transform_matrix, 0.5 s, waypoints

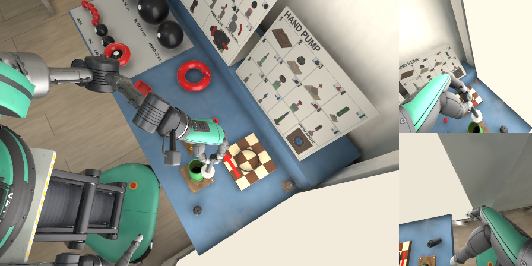R 322 -114 941, 52 55 -65, 21 -82 -53, 96, tips 15 -12 123, 21 106 124, 4 106 125, -13 107 122, -28 104 102. L 492 153 1116, 15 -34 -93, -93 -37 -1, 6, tips 15 -34 124, 24 -54 125, 7 -57 125, -10 -42 57, -22 -42 51. Camera 474 12 1759, -3 30 -95, 100 10 0
right matrix: 0.827 0.213 0.520 0.322 -0.135 -0.823 0.551 -0.114 0.546 -0.526 -0.652 0.941; gripper: 0.096; thumb: 0.015 -0.012 0.123; index: 0.021 0.106 0.124; middle: 0.004 0.106 0.125; ring: -0.013 0.107 0.122; little: -0.028 0.104 0.102
left matrix: 0.334 -0.931 0.149 0.492 -0.865 -0.365 -0.343 0.153 0.374 -0.015 -0.927 1.116; gripper: 0.006; thumb: 0.015 -0.034 0.124; index: 0.024 -0.054 0.125; middle: 0.007 -0.057 0.125; ring: -0.010 -0.042 0.057; little: -0.022 -0.042 0.051

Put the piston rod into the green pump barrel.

right matrix: 0.826 0.211 0.522 0.322 -0.136 -0.825 0.548 -0.114 0.547 -0.524 -0.653 0.941
left matrix: 0.352 -0.924 0.146 0.449 -0.862 -0.381 -0.334 0.164 0.364 -0.009 -0.931 1.104; gripper: 0.000; thumb: 0.016 -0.048 0.119; index: 0.022 -0.046 0.123; middle: 0.006 -0.050 0.122; little: -0.021 -0.041 0.052
